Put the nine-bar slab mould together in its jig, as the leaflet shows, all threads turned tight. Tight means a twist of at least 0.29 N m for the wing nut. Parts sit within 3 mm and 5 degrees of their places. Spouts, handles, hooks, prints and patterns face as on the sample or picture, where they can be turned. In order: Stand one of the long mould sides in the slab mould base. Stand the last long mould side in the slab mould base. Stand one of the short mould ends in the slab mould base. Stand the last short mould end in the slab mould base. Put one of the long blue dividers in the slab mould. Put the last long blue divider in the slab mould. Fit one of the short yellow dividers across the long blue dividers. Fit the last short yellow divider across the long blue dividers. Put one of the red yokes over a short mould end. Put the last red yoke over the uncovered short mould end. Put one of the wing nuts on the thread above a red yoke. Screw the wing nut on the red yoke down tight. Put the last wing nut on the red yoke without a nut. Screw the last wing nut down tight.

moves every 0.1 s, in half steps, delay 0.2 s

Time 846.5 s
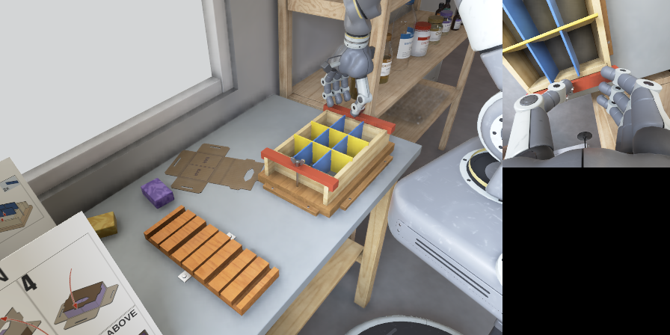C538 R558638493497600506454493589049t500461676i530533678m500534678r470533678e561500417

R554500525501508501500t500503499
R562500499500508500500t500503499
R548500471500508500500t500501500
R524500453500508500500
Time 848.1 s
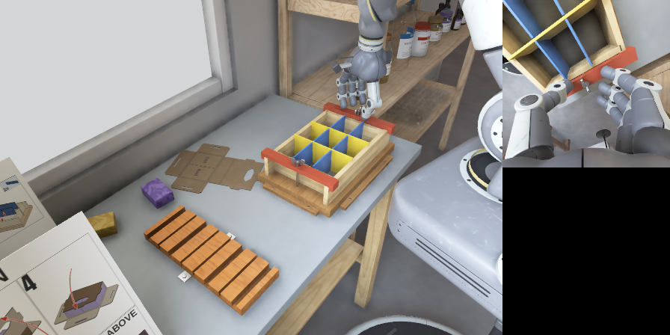C538 R567638487498600507473493596047t500464676i530533678m500534678r470533678e562498414

hold
hold
R499500499500502500500t500508500i500492500m500492500r500492500
R497500497500504500500t500512500i500488500m500489500r500489500
R499500499500506500500t500512500i500488500m500489500r500489500
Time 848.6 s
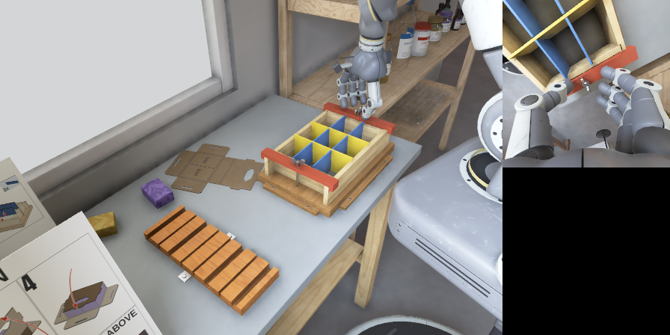C538 R567638487498600507473493596046t500465676i530533678m500534678r470533678e562498414

R499500501500510500500t500512500i500488500m500488500r500488500
R499500501500518500500t500502500i500499500m500499500r500499500
R499500499500526500500t500511496i500494498m500494498r500494498
R499500499501534499500t500505500i500495500m500495500r500495500
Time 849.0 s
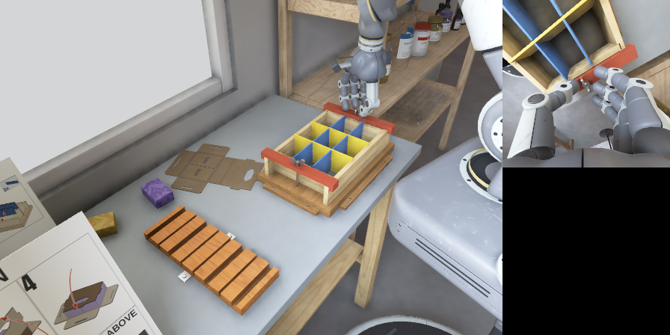C538 R567638487498600507478493597021t500477676i530520678m500521678r470521678e561499414

R500500500501542499500t500503501i500496501m500496501r500496501
R500500500500548500500t500496502i500498501m500497501r500498501
R499502499500556500500t500506498i500498499m500497499r500498499
R497502497500574500500t500516492i500493496m500493496r500493496
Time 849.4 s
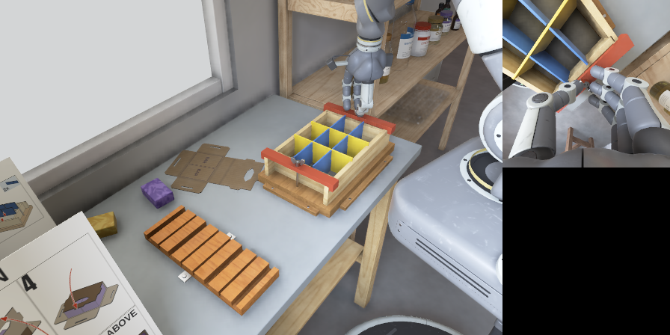C538 R567638487500600507504493600011t500482675i530515678m500517678r470515678e557500412

R497502497500590500500t500521490i500491496m500491496r500491496
R499502501500596500500t500515492i500494497r500494497
R499500504500598500500t500511495i500496499m500489496r500496499e435544492
R497500506500600500500m500491497
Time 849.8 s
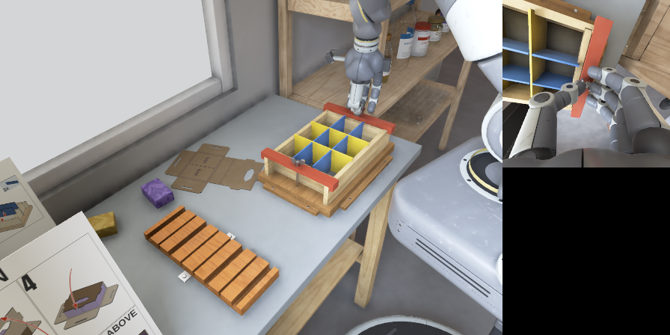C538 R566638486504600506556493583003t500489673i530509675m500516677r470509675e548504410

R497500506500600500500t500506499i500499501r500500501
R500502506500600500500t500504499i500500501m500492498
R501502504500598500500t500502500i500501501m500492498r500501501
R501502504500598500500t500499501i500502501m500493498r500502501
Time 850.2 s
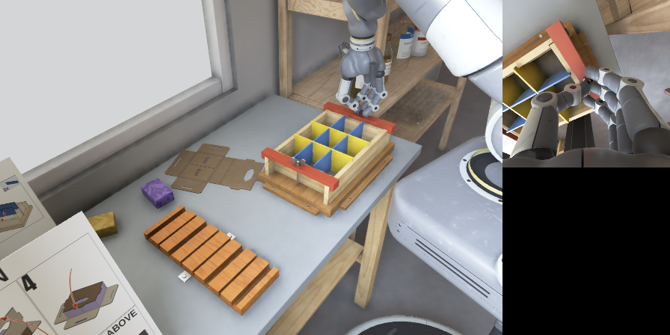C538 R566638487507600502598493521000t500494670i530506674m500515678r470506674e535513409

R503502506499600499500t500497502i500503502m500494499r500503502
R504504504499600499500t500496503i500504502m500495499r500504502
R504504504500598500500t500496502m500496498
R506506503500582500500t500496502i500503501m500496498r500503501
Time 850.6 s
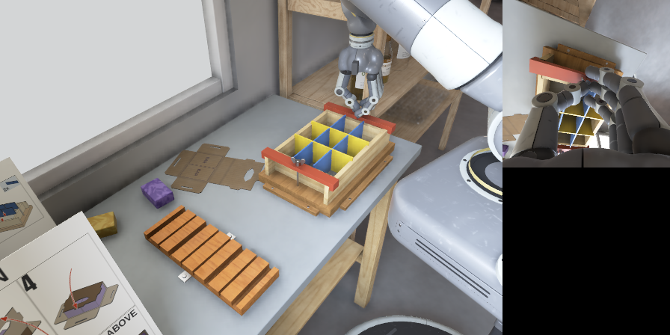C538 R566638487506600496585493448001t500492672i530508676m500516679r470508676e526524410

R506506503500560500500t500495502
R506506500500534500500m500496499
R506506500
R506506500497504500500t500495503
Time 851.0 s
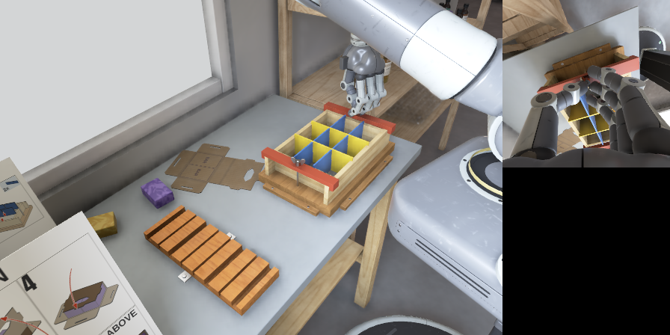C538 R566638488503600494541494409004t500491673i530511677m500517679r470512677e521532411

hold
Ri500501501
R504506501500508500500r500501501
R504506501500540500500i500501500e489528509
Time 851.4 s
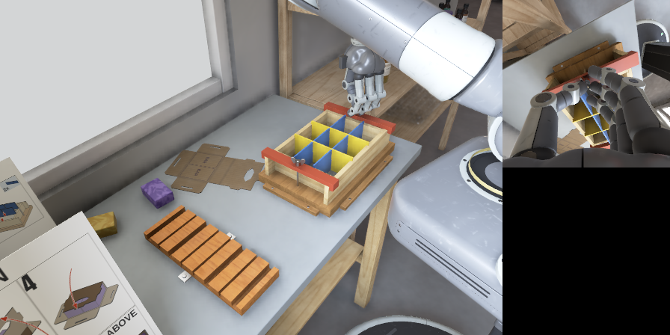C538 R566638488503600494536493407004t500490673i530511678m500517679r470512677e520533411

R507506501499574501500r500501500
R507506501499588501500
R508508500499586501500t500495502m500496498
R507508499497556500500
